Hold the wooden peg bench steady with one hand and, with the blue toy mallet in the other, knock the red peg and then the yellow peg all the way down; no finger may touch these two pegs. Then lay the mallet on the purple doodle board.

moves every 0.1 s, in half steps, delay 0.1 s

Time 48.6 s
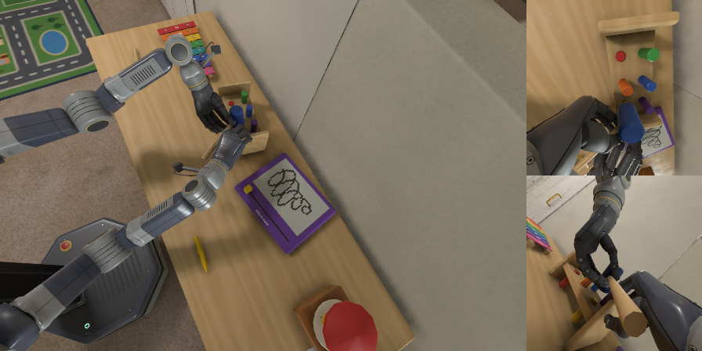C568 R499674347541570559519430569025t514527624i521561626m505573625r487566622l473564609e415687263 L492664357572529437521404480009t515463625i522438626m503439629r486441623l471431610e397653349

hold
hold
L500544497
L500584497
L497566497e486536504
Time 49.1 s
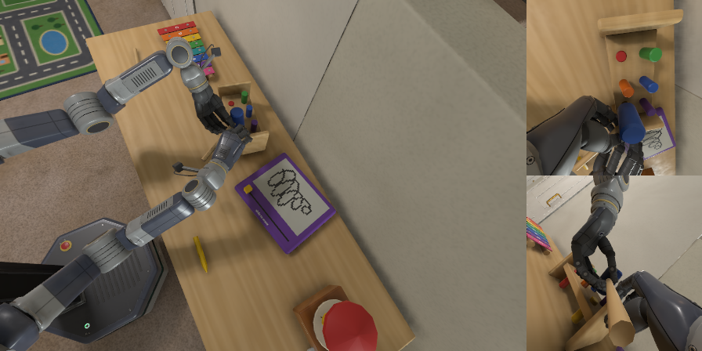C568 R499674347541570559519430569025t514527624i521561626m505573625r487566622l473564609e415687263 L492672356572529437521404481009t515464625i522439626m503439629r488442622l472433609e396658349

L499514499e492506503
L499470501i500503499r499501500
L499436499r499502500
L498424496i499506498
L498442496
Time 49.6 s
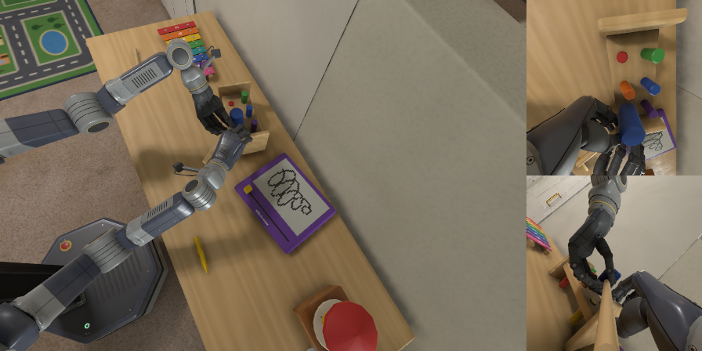C568 R499674347541570559519430569025t514527624i521561626m505573625r487566622l473564609e415687263 L492664357572529437521404480010t515464626i523439626m503439629r487443622l472433609e397653350

L500468497
Lr501501500
hold
hold
R500494497t505506499i499496499m499496499r500500501 L493490502508510500500
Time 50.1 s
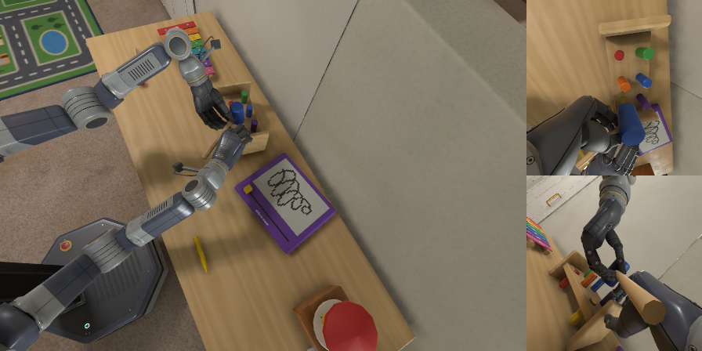C568 R499674347541570559519430569025t514527624i521561626m505573625r487566622l473564609e415687263 L492660357572529437521404481009t515464626i522439626m503439629r488443622l472433609e397650350

R501488496t502502500i500499500m500499500r500500501 L485482505518520500500
R501480487501504501500t500499500i500501500m500501500r500501500l500501500 L479466503527528500500
R502470477503508500500t500498500i500502500m500503500r500502499l500503500 L478456494535536500500
R501460460503512500500t500497500i500502499m500505500r500504499l500504500 L493456469538540499500
R504456445501514501500t500493500i500509500m500507500r500508500l500510500 L511466446538540499500
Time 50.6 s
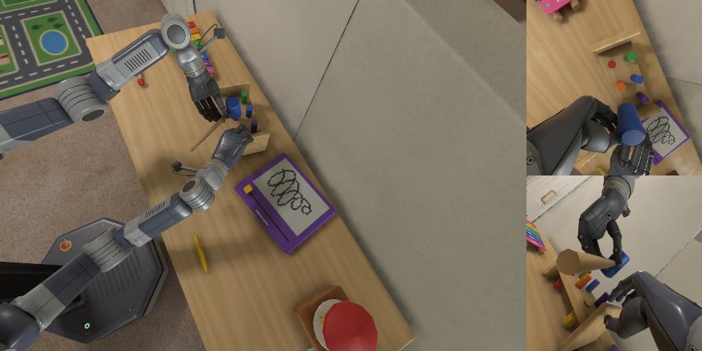C568 R500670344543570558522430568029t514525624i521563626m504574625r487568622l473566609e414686263 L488653357556544430513412455009t515464626i522439626m503439629r488443622l472433609e398642350

R510448426500516500500t501489500i500517500m500510500r500512500l500515500 L523478435540540498500
R514446410500516500500m500505500r500510500l500514500 L526486432539540495500
R515446403500516500500m500500499e507496501 L526492435537538495500
R516448401500514500500m500497500e511492502 L528496436537538495500
R513450402500514500500e518490500 L529502438538540494500
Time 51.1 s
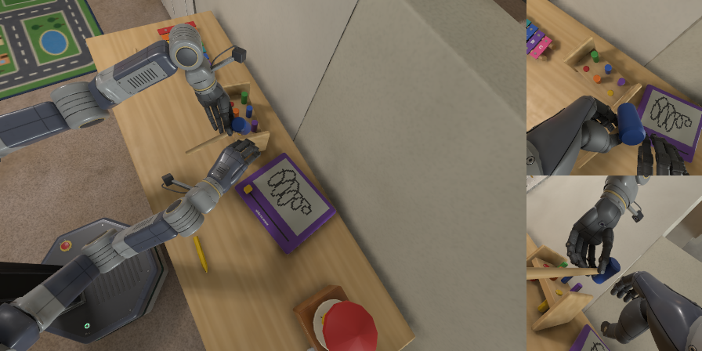C568 R503656322551569551532430564052t515514624i521580626m504582625r487581621l472583610e413687262 L494650340531568434488433426009t515464626i522439626m503439629r488443622l472433609e405633340

R516456399499516501500e524490497 L531504439538540491500
R516458399499516501500e528488496 L531508442538540491500
R516458399500514500500e532484497 L532510443538538491500
R516458399500514500500 L537514444536538490500
R517460400500516500500 L538516446535540488500
